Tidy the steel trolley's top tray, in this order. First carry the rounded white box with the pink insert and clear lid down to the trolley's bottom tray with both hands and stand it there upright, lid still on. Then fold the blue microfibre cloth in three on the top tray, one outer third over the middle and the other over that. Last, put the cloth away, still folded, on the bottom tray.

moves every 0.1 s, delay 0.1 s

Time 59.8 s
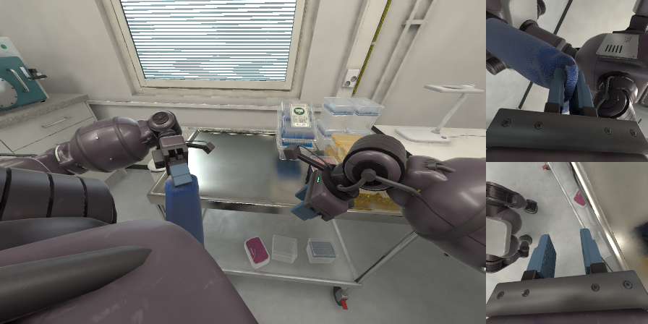C537 R536574313466591525544491589036e611546239 L467564316544542421531410469011e375556311

L486526498500480500500
L486525498500480501500
L486525498499480501500
L485525498499480501500
L486525498500480500500
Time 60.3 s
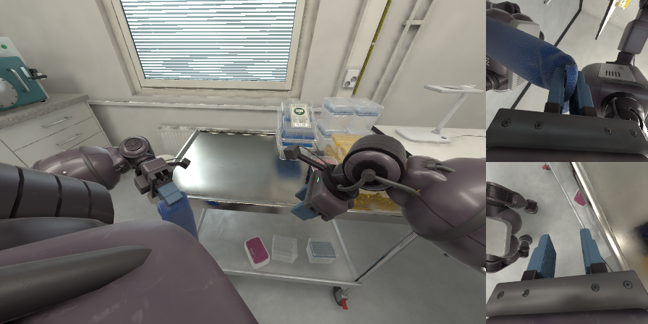C537 R536574313466591525544491589036e611546239 L460577315569542441539410482011e368562283

L486525498500479500500
L486525498500479500500
L486525498499480501500
L486525498499480501500
L486525498500480500500
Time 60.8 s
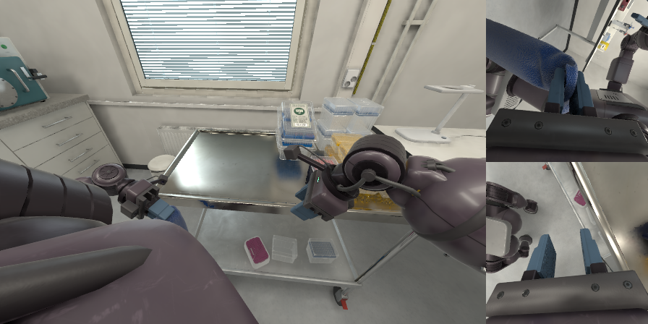C537 R536574313466591525544491589036e611546239 L453590314585542469543410498011e369565257

L486524497500481500500
L489520498500484500500
L492515499499488501500
L496509499499493501500
L498503500500497500500
